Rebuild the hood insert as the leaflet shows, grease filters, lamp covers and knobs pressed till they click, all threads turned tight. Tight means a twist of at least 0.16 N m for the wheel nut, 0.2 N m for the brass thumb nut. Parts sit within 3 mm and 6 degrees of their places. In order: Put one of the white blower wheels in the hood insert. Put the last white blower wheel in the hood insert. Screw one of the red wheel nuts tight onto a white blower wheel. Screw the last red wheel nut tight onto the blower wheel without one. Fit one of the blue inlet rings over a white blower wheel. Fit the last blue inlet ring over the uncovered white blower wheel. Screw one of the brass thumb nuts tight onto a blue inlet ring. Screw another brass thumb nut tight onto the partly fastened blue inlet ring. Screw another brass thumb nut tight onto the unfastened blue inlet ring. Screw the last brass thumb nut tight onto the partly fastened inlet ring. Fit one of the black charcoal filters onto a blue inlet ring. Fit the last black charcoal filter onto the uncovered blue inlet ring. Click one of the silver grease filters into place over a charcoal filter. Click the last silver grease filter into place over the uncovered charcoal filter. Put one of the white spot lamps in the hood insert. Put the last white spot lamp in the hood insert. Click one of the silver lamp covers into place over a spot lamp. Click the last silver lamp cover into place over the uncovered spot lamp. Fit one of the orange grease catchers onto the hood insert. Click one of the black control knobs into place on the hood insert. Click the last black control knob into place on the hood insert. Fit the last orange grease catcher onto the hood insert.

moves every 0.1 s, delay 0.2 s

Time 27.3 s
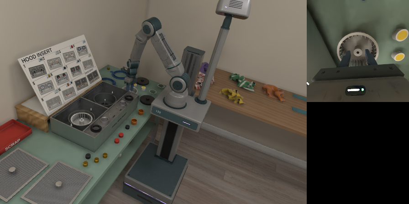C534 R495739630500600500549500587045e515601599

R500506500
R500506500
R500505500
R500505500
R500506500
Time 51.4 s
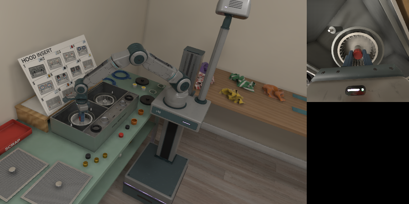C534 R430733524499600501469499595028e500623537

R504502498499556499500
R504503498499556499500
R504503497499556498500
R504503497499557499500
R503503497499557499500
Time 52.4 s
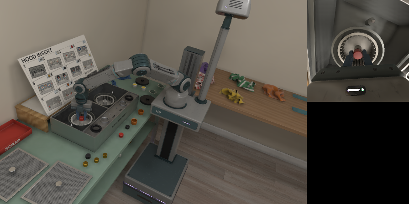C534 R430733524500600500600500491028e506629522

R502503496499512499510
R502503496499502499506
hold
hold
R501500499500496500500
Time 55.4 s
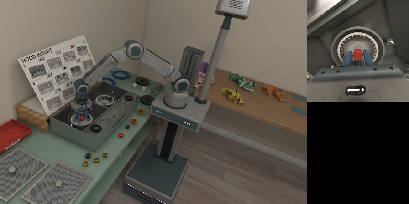C534 R431734523500600500445500417034e493623557

R499500500499449500500
R500500500500468500500
R500500500500489500500
hold
hold
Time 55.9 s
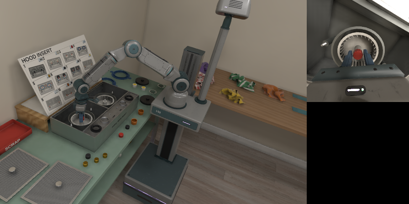C534 R431734523500600500510500401034e491625563

R500500500500500500466
hold
hold
hold
R500500499500504500500
R500500499500525500500
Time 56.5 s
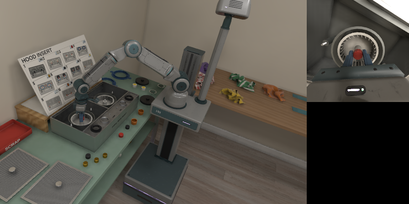C534 R431734523500600500511500401029e491625563

R500500499500547500500
R501500499500556500500
R501500499500558500500
R501500499500559499500
R501500499500559499500
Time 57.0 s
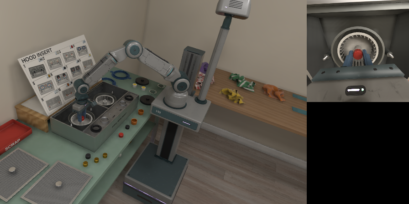C534 R430734523500600500446500416029e493623556

R501500500500558499500
R501500500500558499500
R502500499500559499500
R502500499500559499500
R502500499500558499500
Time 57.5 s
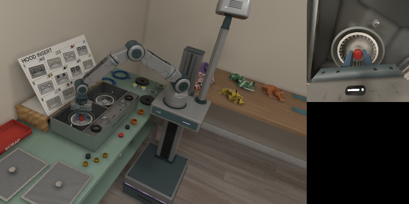C534 R430734523500600500400500499029e496622549

R503500499500558499500
R503500499500559499500
R503501499499559498500e508504478
R503501498499558498500
R503501498499558499500
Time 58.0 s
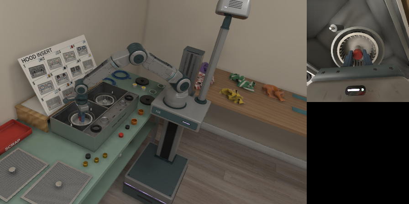C534 R430734524499600500453499588029e500622539

R503501498499559499500
R503501497499559499500
R503501497499558499500
R503501497499558499500
R503501497499558499500
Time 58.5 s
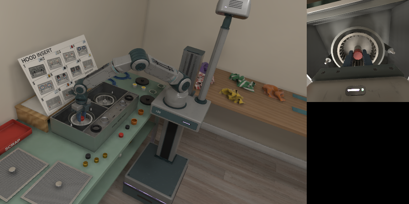C534 R430734524499600501566500575029e504627526

R503501496499558499500
R503501496499559499500
R503501496499555499500
R502501496499534499500
R502501496499512499510
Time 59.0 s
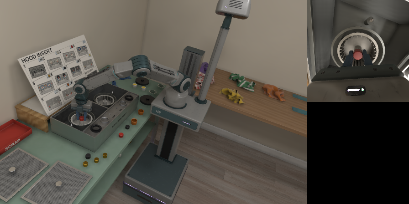C534 R430733524500600501597501476029e507631518

R502501496499502499506
hold
hold
R502500500500495500500
R501500501500477500500
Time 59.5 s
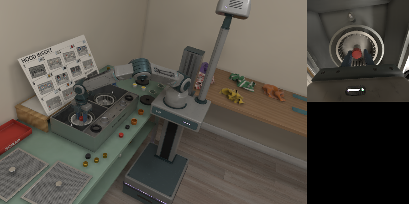C534 R430734523500600500590500457036e507632517

R501500500499457500500
R501500500499447500500
R500500501500445500500
R500500501500445500500
R500500500500445500500
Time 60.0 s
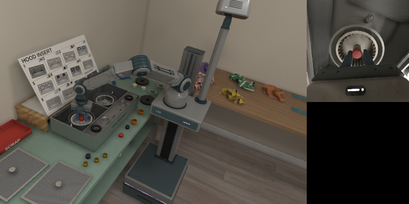C534 R431734523500600500598500519035e505628523

R500499500500445501500
R500499500500446501500
R500499500500446500500
R500500500500446500500
R500500500500446500500
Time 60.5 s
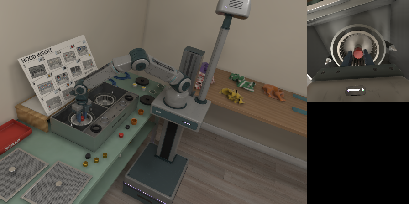C534 R431734523500600500535500594035e502624532

R500500501500445500500
R500499500499445500500
R500500500499446500500
R500500500500446501500
R500500500500446501500
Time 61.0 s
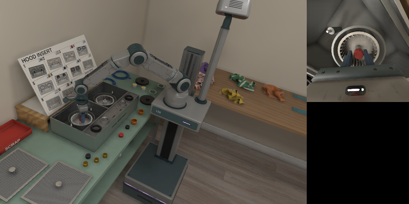C534 R431734523500600500438500579035e499622541

R500500500500446500500
R500500500500445500500
R500500500500445500500
R500500501500446500500
R500500501500446500500
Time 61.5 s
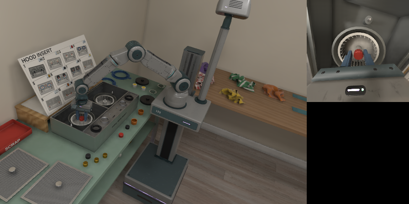C534 R431734523500600500400500499035e496622548

R500500500499446500500
R500499500499446500500
R500499501500446501500
R500500500500446501500
R500500500500449500500
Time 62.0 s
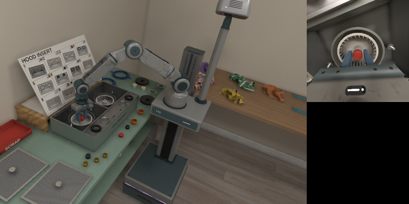C534 R431734523500600500458500409035e492624560

R500500500499468500500
R500500500499489500500
hold
hold
R500500501500500500465
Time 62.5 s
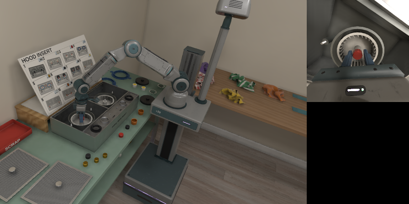C534 R431734523500600500515500401035e491626564

hold
hold
hold
R500500499500512500500
R500500499500534500500
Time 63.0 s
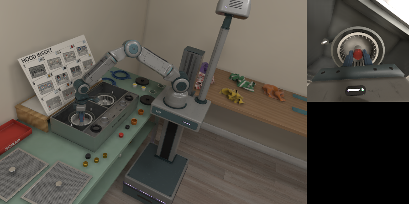C534 R431734523500600500515500401029e491626564

R500500499500549500500
R501500499500554500500
R501500499500554499500
R501500499500554499500e507496479
R501500499500554499500
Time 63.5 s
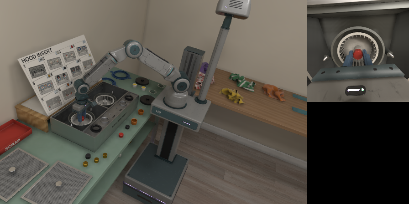C534 R430734523500600500445500416029e493623557

R501500499501555499500
R501500499500555499500
R502500499500554499500
R502500499500554499500
R502501499500554498500
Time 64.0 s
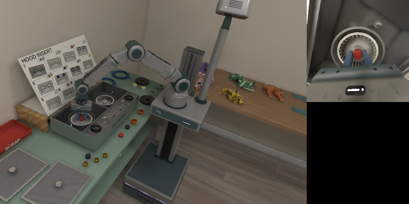C534 R430734523499600500400499493029e496622548

R503501499500554498500
R503501499500554499500
R503501499499554499500
R503501498499554498500
R503501498499555498500
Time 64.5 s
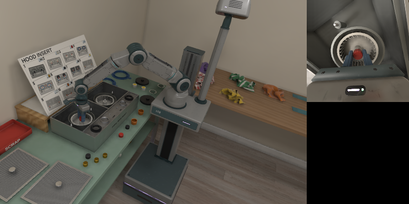C534 R430734524499600500450499586029e500623537

R503501498499555499500
R503501498499554499500
R503501497499554499500
R503501497499554499500
R503501497499554499500
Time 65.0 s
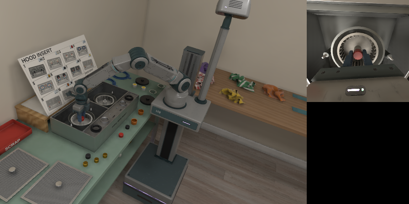C534 R430734524499600501547500588029e503626529

R503501497499554499500
R503501496499554499500
R503501496499554499500
R503502496499554499500
R502502496499542499500
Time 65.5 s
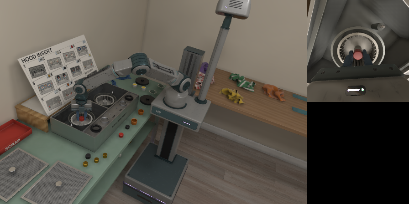C534 R430734524500600501600500506029e506630521

R502502496499521499500
R502501496499505500510
R502501496499500499506
hold
hold
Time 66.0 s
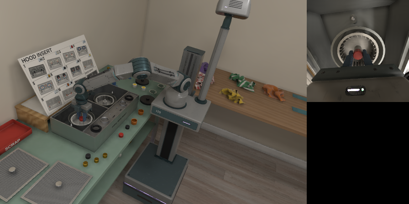C534 R430734523499600500591501458038e507632518

R501501499500487500500e500500500
R501501499500465500500
R501501500500450500500
R501500501499446500500
R500499501499445500500
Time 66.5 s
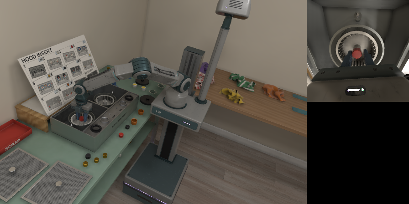C534 R431734523500600500599500490035e506630520

R500499501500445500500
R499500501500446500500
R500500500500446500500
R500500500499445500500
R501499500499445501500
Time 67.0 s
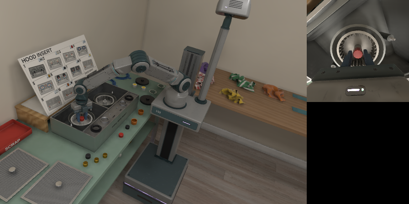C534 R431734523500600500568500573035e504626527

R500499500500446501500
R500500500500446500500
R500500500500446500500
R500500500500446501500
R500500500500445501500
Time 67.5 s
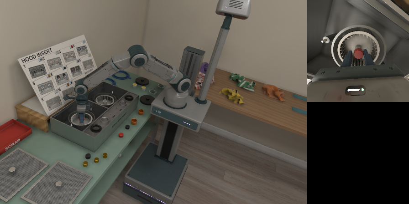C534 R431734523500600500464500593035e500623538

R500500500500445500500
R500500500500446500500
R500500500500446500500
R500499500500446500500
R500500501500446500500
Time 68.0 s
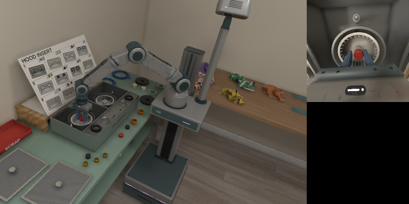C534 R431734523500600500402500518035e496622547

R500500501499446500500
R500500500499445500500
R500500500500445501500
R500500500500446501500
R500499500500446500500
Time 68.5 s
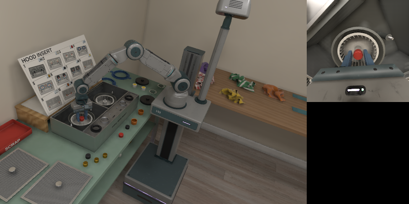C534 R431734523500600500434500425035e493624557

R500499501500446500500
R500500501500458500500
R500501500500480500500
R500500499499495500500
hold
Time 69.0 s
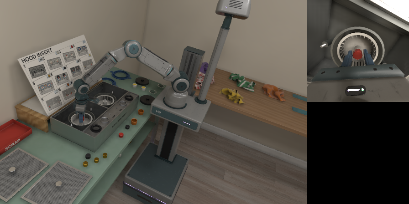C534 R431734523500600500512500401035e491626563

hold
R500500501500500500465
hold
hold
hold
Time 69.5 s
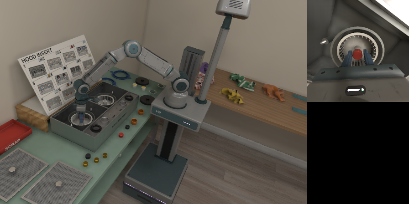C534 R431734523500600500517500401029e491626564

R500500499500513500500
R500500499500534500500
R500500499500549500500
R500500499500554500500
R500500499500554500500
